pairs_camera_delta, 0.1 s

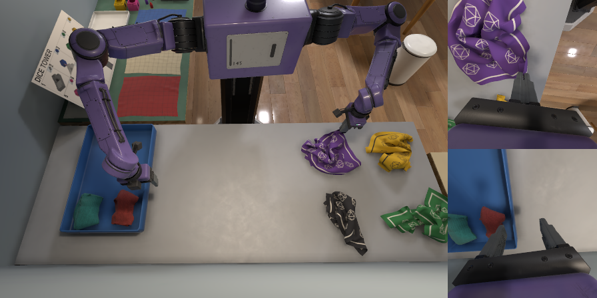R -283 123 846, 2 42 91, 99 -12 4, 70. L 515 -88 1015, 1 44 90, 6 -89 44, 2. Base. Camera 1757, -1 -42 -91

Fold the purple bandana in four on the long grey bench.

R: position x=+0 y=+0 z=+0 | L: position x=-12 y=+18 z=-53 rotation rx=+0.9 ry=+0.1 rz=-0.1 grip=-1
